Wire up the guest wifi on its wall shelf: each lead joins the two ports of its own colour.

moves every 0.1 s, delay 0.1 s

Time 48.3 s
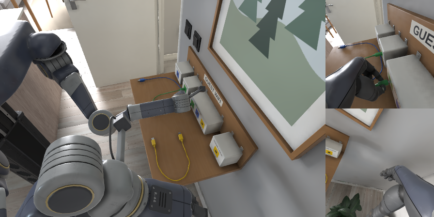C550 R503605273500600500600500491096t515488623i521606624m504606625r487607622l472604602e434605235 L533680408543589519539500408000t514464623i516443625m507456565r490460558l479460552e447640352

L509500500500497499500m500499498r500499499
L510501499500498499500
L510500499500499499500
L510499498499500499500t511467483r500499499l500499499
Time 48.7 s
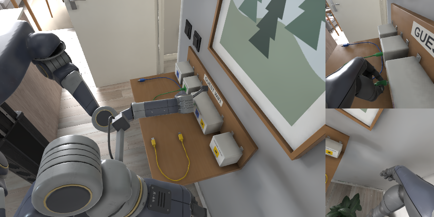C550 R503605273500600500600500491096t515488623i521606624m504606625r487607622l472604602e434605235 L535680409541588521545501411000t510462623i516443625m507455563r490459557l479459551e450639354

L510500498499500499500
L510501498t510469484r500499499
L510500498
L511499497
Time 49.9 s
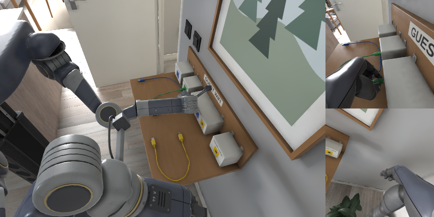C550 R503605273500600500600500491096t515488623i521606624m504606625r487607622l472604602e434605236 L537680408541589522547500412000t505454619i515436626m507455563r490458556l478458551e453637357

L509501496
L509502496
L509500496
L509499496
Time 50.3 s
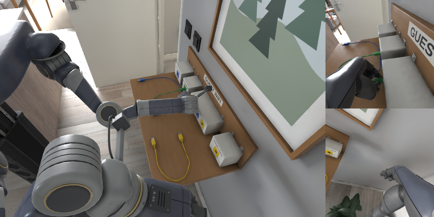C550 R503604273500600500600500491096t515488623i521606624m504606625r487607622l472604602e434605236 L538680408540589522548501412000t505452618i515435627m507455563r489457556l478458551e453637357

L509500497
L507502499
L506501498
L506500498
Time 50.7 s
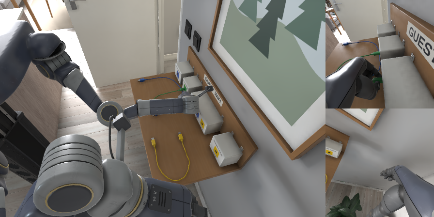C550 R503605273500600500600500491096t515488623i521606624m504606625r487607622l472604602e434605236 L538680408541589522547500412000t505451618i515434627m507455563r489457556l478458551e454637357

hold
hold
L503500499500506499500t512483492i508543479
L500500501500509499500t512487494i507540482e490504490
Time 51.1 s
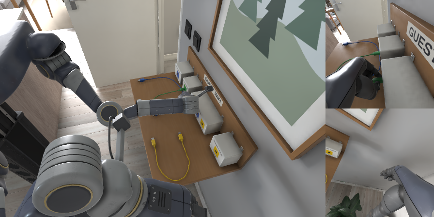C550 R503605273500600500600500491096t515488623i521606624m504606625r487607622l472604602e434605235 L538680408541589522547500412000t505451618i515434627m507455563r489457556l478458551e454637357

L498500502500509499500t511489496i506536485
L497500503500508499500t510489496i505533487
L498500502t509488495i504529489
Lt508487495i503526490
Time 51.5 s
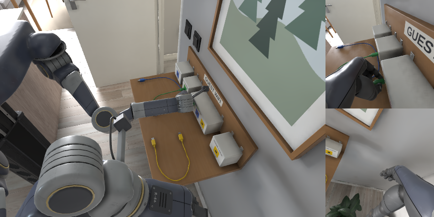C550 R504605273500600500600500491096t515488623i521606624m504606625r487607622l472604602e434605235 L537680408543588517537500407000t508457621i517438627m507455562r489457556l478458551e449639353

Li501523491
L503498500500502499500t505486495
L505498501t505487495i495524490
Li502525490
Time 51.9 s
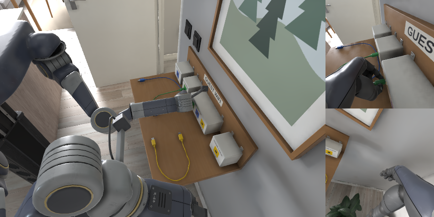C550 R504605273500600500600500491096t515488623i521606624m504606625r487607622l472604602e434605235 L537680409543588517536500407000t508459622i517439626m507455562r489457556l478458551e448639353

Lt507490497i500519493
Lt501496499i497507498
Lt499500500i499499500
Lt499501499i500497500
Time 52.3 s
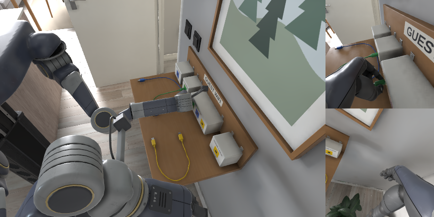C550 R504605273500600500600500491096t515488623i521606624m504606625r487607622l472604602e434605235 L537680409544588517536500407000t508461622i517439627m507455562r489457556l478458551e448639353

Lt500502499i500497499
Lt500504500i500496500
Lt503507501i499496499m500501505r500502503l500502504
Lt505507502i499498499m500502507r501503504l500501503
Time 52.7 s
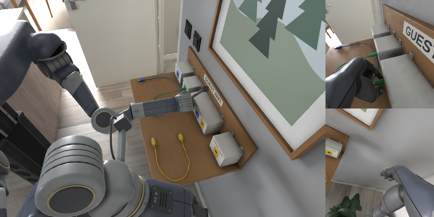C550 R504605273500600500600500491096t515488623i521606624m504606625r487607622l472604602e434605235 L537680408544588517536500407006t509465622i516434626m507455564r489458557l478459551e448639353

Lt505506502i499500499m500501508r500502506l501502506
Lt504504502i499501500m500500506l501501503
L498500501m500500505l500500503
L495500501m500500502r500500502l500500502
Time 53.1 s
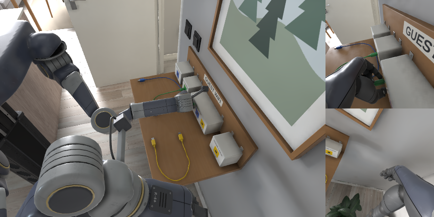C550 R504605273500600500600500491096t515488623i521606624m504606625r487607622l472604602e434605235 L537680408544588517536500407012t514472624i515433626m507457573r490460563l478460557e448639353

L492500501i500501500m500500502
L490500501r500500502
L490499502r500500502l501500501
hold
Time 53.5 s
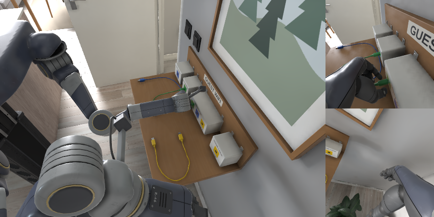C550 R504605273500600500600500491096t515488623i521606624m504606625r487607622l472604602e434605235 L534680408544588517536500407012t514472625i515434626m507457574r490460564l478460558e446640351

hold
Ll500501501
L499500501t500494500i500506500
hold
Lt501494500i501506500
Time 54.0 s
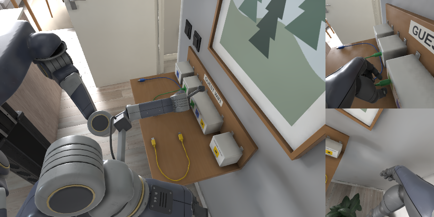C550 R504605273500600500600500491096t515488623i521606624m504606625r487607622l472604602e434605235 L533680408544588517536500407007t514469625i515437626m507457574r490460566l479461560e445641351

Lt501495500i501506500
Lt501495500i501506500
Lt500496498i500505498
Lt501488496i502512495m500500497r500500498l501499498
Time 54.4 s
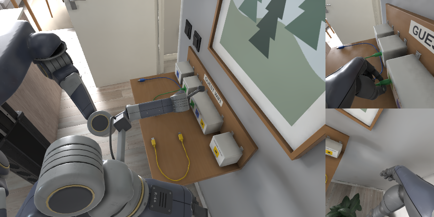C550 R504605273500600500600500491096t515488623i521606624m504606625r487607622l472604602e434605235 L533680408544588517536500407002t515465625i516441627m507457574r490460566l478461560e445641351

Lt502481493i503518492r500500497
Lt502480492i503519492m500500497l501500497
Lt502480492i503520492m500500497r500500497l501500497
Lm500500497r500500497
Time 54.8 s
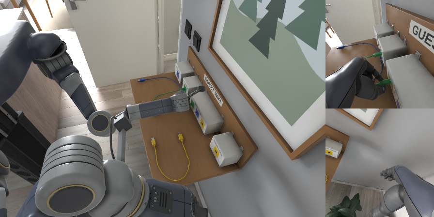C550 R504605273500600500600500491096t515488623i521606624m504606625r487607622l472604602e434605235 L533680408544588517536500407000t515464624i516442625m507456572r490460563l479461557e445641351

Lm500500497r500500497l500500498
Lm500500497r500499497l500500498
hold
Lm500500497r500499497l500499498
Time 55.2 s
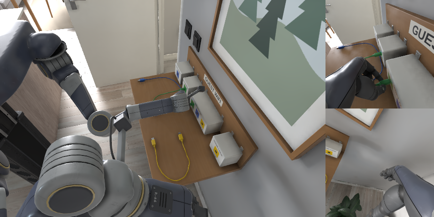C550 R504605273500600500600500491096t515488623i521606624m504606625r487607622l472604602e434605235 L533680408544588517536500407000t515464624i516442625m507456567r490459559l479461554e445641351

L498499502
Lm500500497r500499498l500499498
hold
hold
L501499500500497500500t504470486i506529485m500499499r500499500l500499500
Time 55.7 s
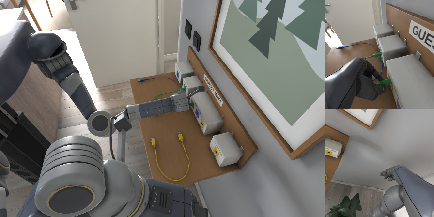C550 R504605273500600500600500491096t515488623i521606624m504606625r487607622l472604602e434605235 L533680409544588517536500407000t515464624i516443625m507456564r490458557l478459552e445641350

L504499499500495500500t506462479i508537478
L507499499500495500500t506461479i508538477r499499499
L508499499500496499500t507462479
L509498499500497499500i508539476l500500499
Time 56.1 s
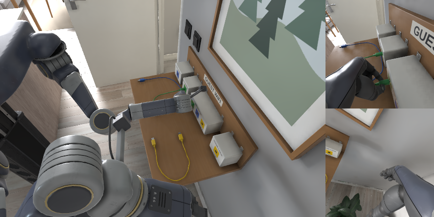C550 R503605273500600500600500491096t515488623i521606624m504606625r487607622l472604602e434605235 L534680408542589519541500409000t513462623i516442626m507455563r490457557l478458551e448640353

L510498499500498499500t509464480i509540475
L510500499500499499500t510466481
L510502498
L510500498t513468483i510543474
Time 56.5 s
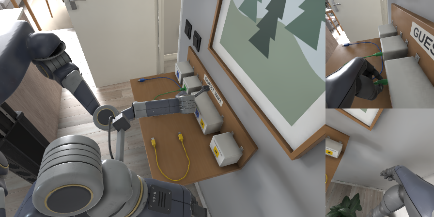C550 R503605273500600500600500491096t515488623i521606624m504606625r487607622l472604602e434605236 L536680408541589522546501411000t509458622i515439626m507455563r489457556l478458551e451638355

L510499498t511467481i509542475
L510500498
L510501498
L509500498t512470483
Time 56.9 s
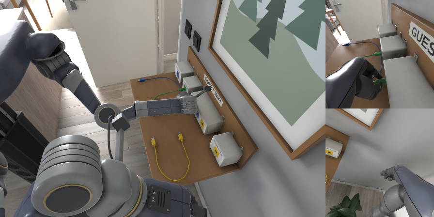C550 R503605273500600500600500491096t515488623i521606624m504606625r487607622l472604602e434605236 L537680408540589522547501412000t507455621i515437626m507455563r489457556l478458551e452637356

L508499498
hold
hold
L507500499
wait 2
L503500500499505499500t512477488i508542479
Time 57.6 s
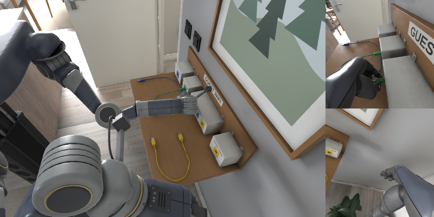C550 R503605273500600500600500491096t515488623i521606624m504606625r487607622l472604602e434605235 L537680407540589522547501412000t506453620i515435627m507455563r489457556l478458551e452637356

L499500502499509499500t512481491i508538483e489503489
L497500504499509499500t511483492i507535485
L496500505500507499500t509484493i505532487
L497500503500505499500t508483493i505527489
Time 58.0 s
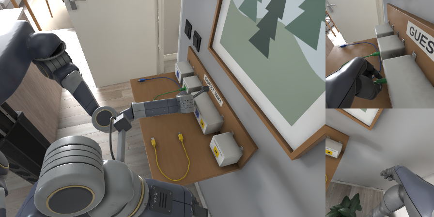C550 R504605273500600500600500491096t515488623i521606624m504606625r487607622l472604602e434605235 L536680408543589518539500408000t508458622i515438626m507455563r489457556l478458551e448639352

Lt507482493i504524491
Lt506482493i502522491
Li503522492
Lt505487495i503516494
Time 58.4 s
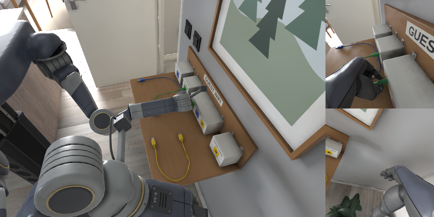C550 R504605273500600500600500491096t515488623i521606624m504606625r487607622l472604602e434605235 L535680408544588517536500407000t509460622i517439626m507455563r489457556l478458551e447639352

Lt502495499i502506499
L499499502t500501500i500499500
Lt500502500i500498500
Lt500503500i499497500
Lt501503500i500496500
L499500501t503514501i499490499m500501505r500501504l501501504
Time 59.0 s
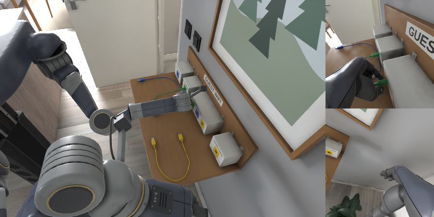C550 R504605273500600500600500491096t515488623i521606624m504606625r487607622l472604602e434605235 L535680409544588517536500407003t509464623i516436627m507455563r489457556l478458551e447639352

Lt504513501i499492499m500502507l500501503
Lt504510501i499495499m499502507r500502507l501502505
Lt503504501m499500506r500500504l500500503
Lr500500504l500500503
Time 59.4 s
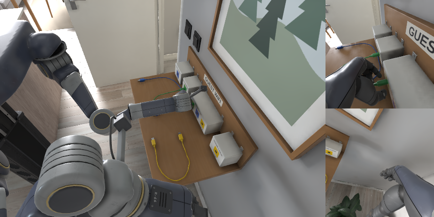C550 R504605273500600500600500491096t515488623i521606624m504606625r487607622l472604602e434605235 L535680409544588517536500407019t513477624i515428625m506457570r490459562l478460555e447640352

L499498501i500501500l501500502
L498496501t501500500m500500502r500500502l501500502
L493488500m500500501
L489482499500502500500r500501501l500500501
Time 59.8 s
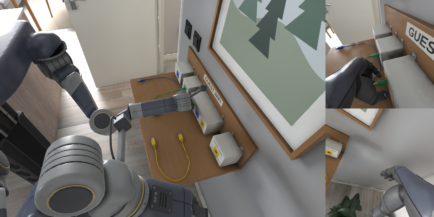C550 R504605273500600500600500491096t515488623i521606624m504606625r487607622l472604602e434605235 L535679409544588517536500407020t514478625i515428625m506457574r490459565l478460558e446639351

L490485499500507500500
L493491500500512500500r500501501
L494494502500516500500l501501501e488500489
L493494502500518500500
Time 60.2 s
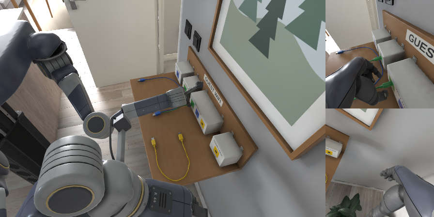C550 R504605273500600500600500491096t515488623i521606624m504606625r487607622l472604602e434605235 L532673408545588512526500404020t515477624i515428625m506457574r490460566l478460559e442639347

L492494501500518500500
L492495501500518500500
L492497502500519500500
L491497502500519500500
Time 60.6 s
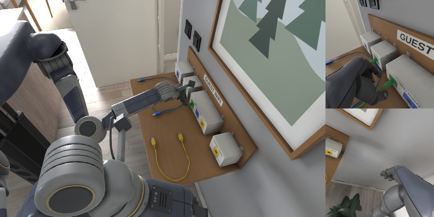C550 R504605273500600500600500491096t515488623i521606624m504606625r487607622l472604602e434605235 L529671407547588499499500400020t515477624i515429625m506457574r490460566l479461560e437639342

L491497501500519500500
L491498501500519500500e498494496
L491499501500519500500e500497499
L491499501500519500500e502502502
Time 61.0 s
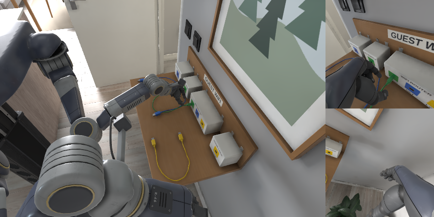C550 R504605273500600500600500491096t515488623i521606624m504606625r487607622l472604602e434605235 L526670407545588486471500404020t515477624i515429625m506457574r490460566l479461560e434638340

L492499502500519500500
L492499502500519500500
L492499501500519500500
L491500501500519500500
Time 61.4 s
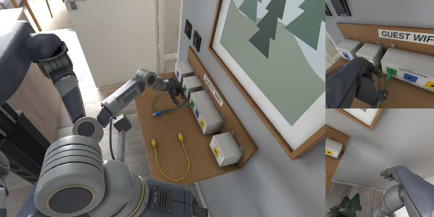C550 R504605273500600500600500491096t515488623i521606624m504606625r487607622l472604602e434605235 L522670407539588474445500416020t515478624i515429625m506457574r490460566l479461560e435640342

L491500501500519500500
L492500501500519500500
L492500501500518500500
L492501501500518500500
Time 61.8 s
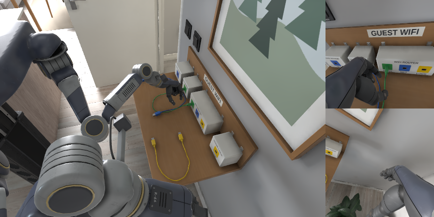C550 R504605273500600500600500491096t515488623i521606624m504606625r487607622l472604602e434605235 L519670406531588464424500435020t515478624i515429625m506457574r490460566l479461560e440644347

L492501500500519500500e516500516
L492501500499519500500
L492500500499519500500
L492501501500519500500
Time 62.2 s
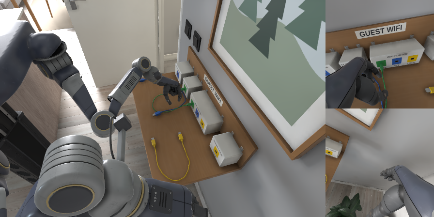C550 R504605273500600500600500491096t515488623i521606624m504606625r487607622l472604602e434605235 L515670406520588457409500459020t515478624i515429625m506457574r490460566l479461560e446645354

L493501500500518500500
L492501500499518500500
L492501500499519500500
L492501500500519500500
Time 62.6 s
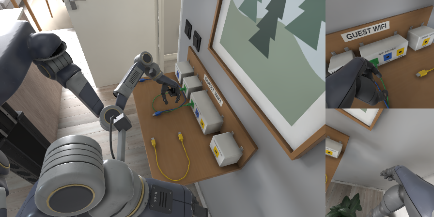C550 R504605273500600500600500491096t515488623i521606624m504606625r487607622l472604602e434605235 L512671405507588453401500486020t515478624i515429625m506457574r490460566l479461560e451646362

L492501500500518500500e511498518
L492501500500518500500
L493501499500518500500
L493502499500519501500e509497515
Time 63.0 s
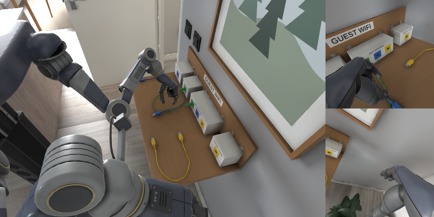C550 R504605273500600500600500491096t515488623i521606624m504606625r487607622l472604602e434605235 L508671405492588454402500517020t515478624i515429625m506457574r490460566l479461560e456647371

L493502500500519501500e517476507
L492501500500518500500e522456500
L492501498499518499500e520453501
L492501497500519500500e515461505
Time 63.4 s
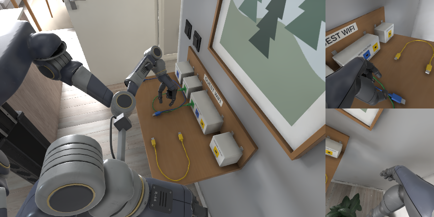C550 R504605273500600500600500491096t515488623i521606624m504606625r487607622l472604602e434605235 L505672405480588457409499541020t515478624i515429625m506457574r490460566l479461560e462637372

L493502499500519500500e511469507
L493503499500519500500e509475509
L493504499500519500500e507481510
L493504499501519500500e505484508
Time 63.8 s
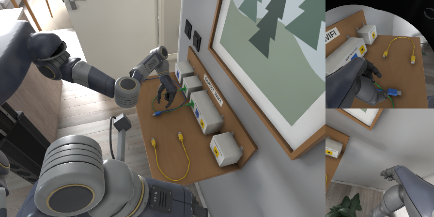C550 R504605273500600500600500491096t515488623i521606624m504606625r487607622l472604602e434605235 L501674404469588464424500565020t515478624i515429625m506457574r490460566l479461560e467623375

L494504499501518500500e504488508
L495505499500518500500e504492510
L495506498500518500500e503493508
L494506499500517500500e502495506
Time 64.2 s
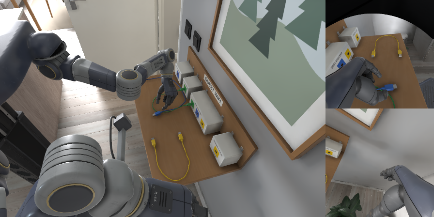C550 R504605273500600500600500491096t515488623i521606624m504606625r487607622l472604602e434605235 L499676404460588474445500584020t515478624i515429625m506457574r490460566l479461560e469617379

L494505499500513500500e502497505
L495504499500508500500e500499501
L497502500500504500500e500500501
L498501500
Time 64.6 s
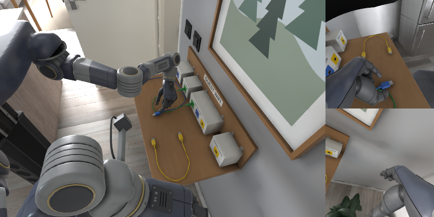C550 R504605273500600500600500491096t515488623i521606624m504606625r487607622l472604602e434605235 L496678404456588483464499593020t515478624i515429625m506457574r490460566l479461560e470615380

hold
hold
L500506498500499499500e501498502
L500513495500498499500t500496500i500504500e501496502
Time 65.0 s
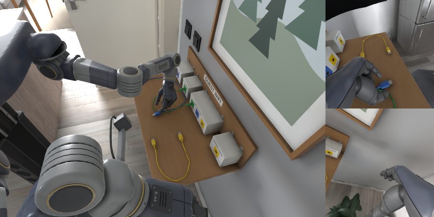C550 R504605273500600500600500491096t515488623i521606624m504606625r487607622l472604602e434605235 L496679404456588483464500593020t515478624i515429625m506457574r490460566l479461560e470615380

L500515496500498500500t500496499e501494504
L500514498t501490498i501510498m500500498r500499498l500500498e502496507
L499512500t500498499i500503499m500499500r501500500l500499500e501500505
L499509501t501492499i501508498m500500499r500500498l500500499e500503503
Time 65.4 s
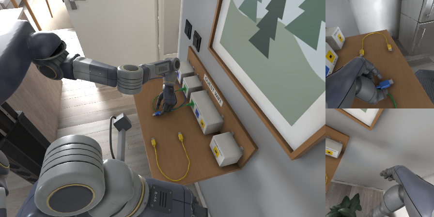C550 R504605273500600500600500491096t515488623i521606624m504606625r487607622l472604602e434605235 L497685402456588482462500592012t515472624i516433625m506457573r490460566l479461559e470613382

L499505500t500501501i500499501m500500501r500500501l500500501e501498504
L499501500t500494499i500507499m500500499r500500499l500500499e501490505
Lt499502501i499497501m500500501r500500501l500500501e502488507
L499501501t499499501i499501501e502491507
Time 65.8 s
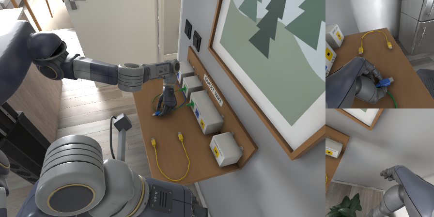C550 R504605273500600500600500491096t515488623i521606624m504606625r487607622l472604602e434605235 L497687402456588482462500592006t516468623i516438625m506457573r490460565l478461559e471612383

L499502501t500498500i500502500e501496505
L498503500t500490497i501512496m500500498r500499498l501500498e501499503
Lt501482494i503519493m500500497r500500497e500500503
Lm500500497r500500497l501499497
